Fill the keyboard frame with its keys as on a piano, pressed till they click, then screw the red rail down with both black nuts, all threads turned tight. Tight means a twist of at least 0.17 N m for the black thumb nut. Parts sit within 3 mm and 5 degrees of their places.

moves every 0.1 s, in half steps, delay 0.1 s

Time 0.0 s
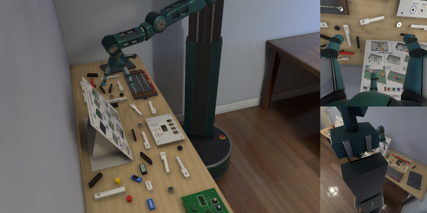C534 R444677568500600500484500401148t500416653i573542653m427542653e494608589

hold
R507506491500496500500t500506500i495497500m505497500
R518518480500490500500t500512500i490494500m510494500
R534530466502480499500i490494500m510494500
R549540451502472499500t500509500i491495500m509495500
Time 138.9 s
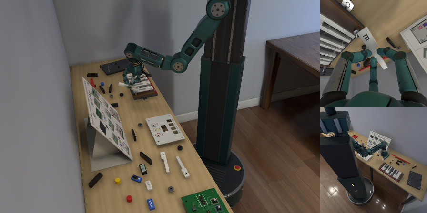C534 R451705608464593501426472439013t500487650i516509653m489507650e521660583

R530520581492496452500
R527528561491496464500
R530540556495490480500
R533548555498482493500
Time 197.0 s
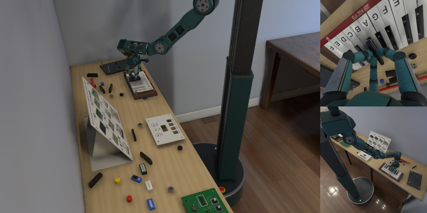C534 R453719654498600497432496427009t500489651i515508652m491505650e501650616

R500506500
R499504504
R498502508
R499502504
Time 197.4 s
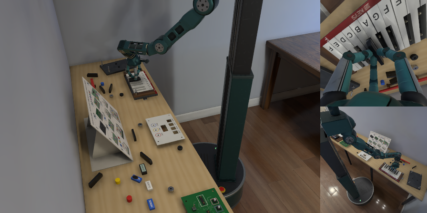C534 R453720654498600497432496427009t500489651i515509652m491505650e501649617

R500504500
R501510498
R501512496t500503498i491495496m504497497
R501512498t500502499i493496497m503498498
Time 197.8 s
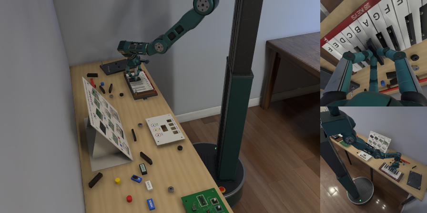C534 R453722654499600497432497427009t500489651i515509652m491505650e501649617

R499514498i491495496
R497508497t500504499i490494496m504497498
R496500499t500505498i489494495m506497497
hold
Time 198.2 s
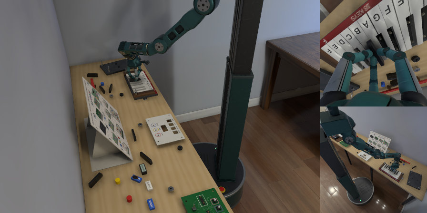C534 R453722654498600497432496427009t500489651i515509652m492505650e500649617

hold
hold
R500500500
hold
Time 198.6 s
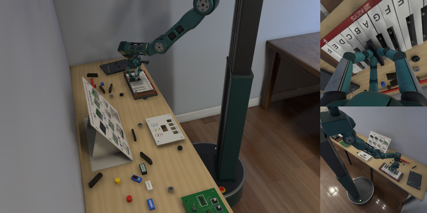C534 R453722654498600497432496427008t500490651i515509652m492505650e501649617

hold
hold
R500500500
hold
hold
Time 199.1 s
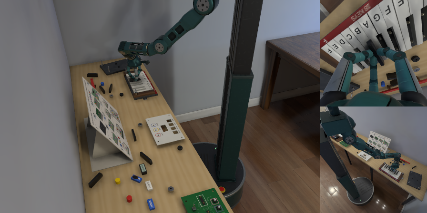C534 R453722654498600497432496427008t500490651i515509652m492505650e501649617

hold
R498502499t500503498m505497497
R496502499t500500499i492496497m501499499
Rt500494501i498499499m495503501
Rt500491502i501501501m492505503
R496500499t500492502i502501500m491505503
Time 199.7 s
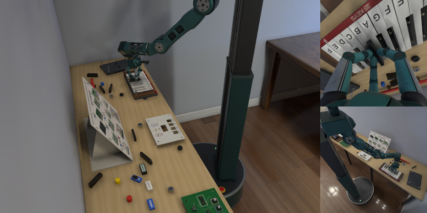C534 R453722654498600497432496427010t500488651i515509652m491505650e501649617

R496496499m492504503
Ri501501500m497502501
hold
Rm501500500
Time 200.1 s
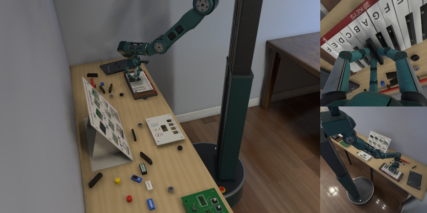C534 R453722654498600497432496427023t500480652i517510652m482510653e500649617

hold
R500498500
R500484500
R501470498498500499500
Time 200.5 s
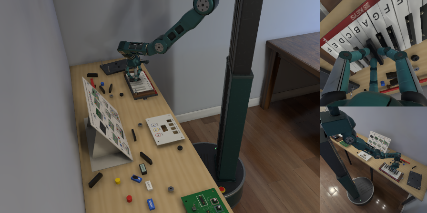C534 R453722654498600497432496427023t500480653i517510652m483510653e501649617

R497474489493500496500
R492486477489500493500
R488496474489498493500
R489500480491498493500
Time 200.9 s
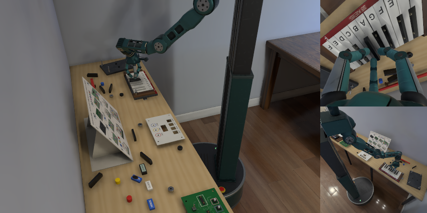C534 R452717652501600492432495427023t500480653i517510652m483510653e499648617

R495506488
R499508496498500499500
R502514499
R502518501
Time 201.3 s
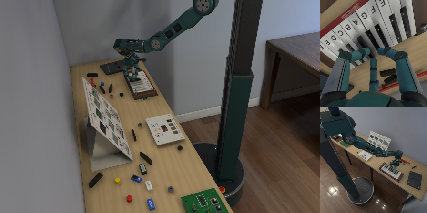C534 R451717648504599489433494426022t500480653i517510652m484509652e496645617

R502520499
R502522499m496503503
R503526497m495503503
R505530497m494503503
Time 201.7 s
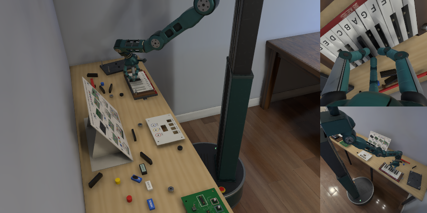C534 R450719649503599489432494427020t500480652i517510652m487508650e495643618

Rt500499501m494503503
hold
Rt500497502m494503503
hold
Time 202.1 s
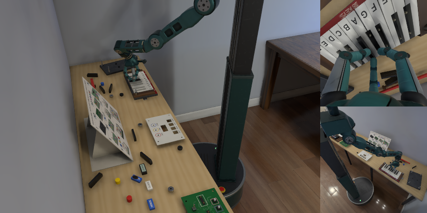C534 R450720649503599489432494426020t500483651i517510652m485509651e494642618

R505516497t500492502i503502500m491505503
R504500499t500490503m489506503
R507482504t500489503m488507504
R512466516500504500500t500492502m490506503
R524458532503508503500t500500499m500500499
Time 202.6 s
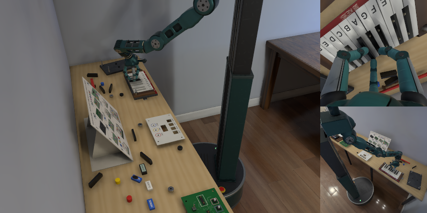C534 R451719649504599489432494426034t500474654i520511652m477513654e496645617

R551462556507516504500t500504499m505497498
R575468573511522505500t500504499
R595476576511526505500m504498499
R605480570513528504500
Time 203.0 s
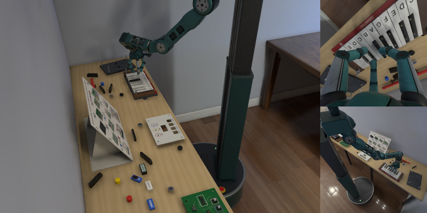C534 R460710660500600494425495434033t500476653i520512652m478513653e505652620

R602488553513524504500
R590494533512518503500
R567504519508514500500
R543508510504510499500
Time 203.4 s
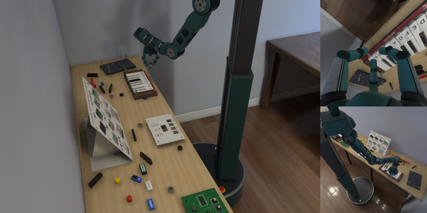C534 R482708672495600503415497447031t500476653i520512652m479512653e520661620

R521508506502506499500
hold
hold
hold
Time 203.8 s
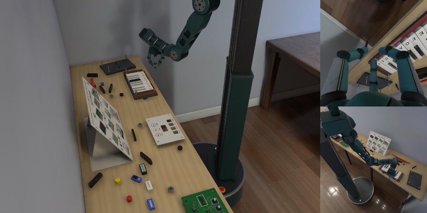C534 R488709673496600505412499452031t500476653i520512652m479512653e524662619

hold
B500500503
B500500508
B500500514
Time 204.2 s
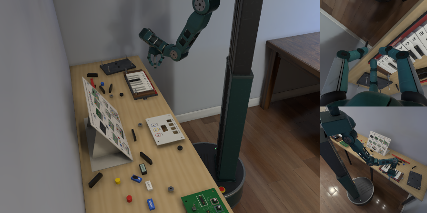C534 R487709673496600505413499452031t500476653i520512652m479512653e524662619

B500500520
R499500498 B500500526
B500500531
B500500536
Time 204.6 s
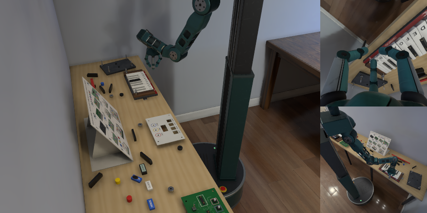C534 R483709668496600505415499447031t500476653i520512652m479512653e522662616

B500500542
B500500547
B500500551
B500500556
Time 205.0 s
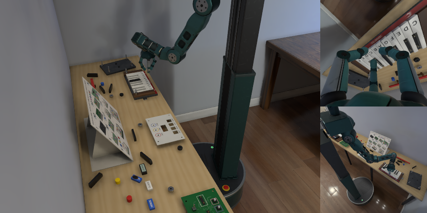C534 R474709656495600505422499437031t500476653i520512652m479512653e519662610

B500500561
B500500565
R501500498 B500500569
B500500572
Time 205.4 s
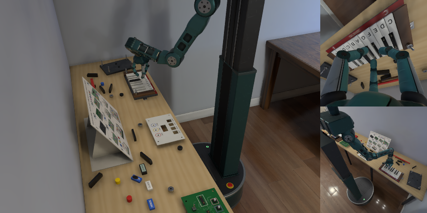C534 R464709638495600504435499424031t500476653i520512652m479512653e517662600

B500500575
B500500578
B500500581
B500500583
